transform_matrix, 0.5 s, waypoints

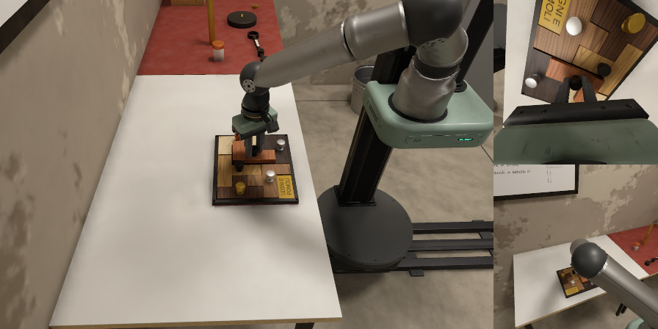R 155 -483 55, 0 0 -100, 48 -88 0, 23. Camera 866 -541 719, -70 4 -71, 4 100 1
matrix: 0.876 0.483 -0.002 0.155 0.483 -0.876 0.001 -0.483 -0.002 -0.002 -1.000 0.055; gripper: 0.023

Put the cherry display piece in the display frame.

matrix: 0.875 0.484 -0.003 0.155 0.485 -0.875 0.008 -0.483 0.002 -0.008 -1.000 0.043; gripper: 0.012
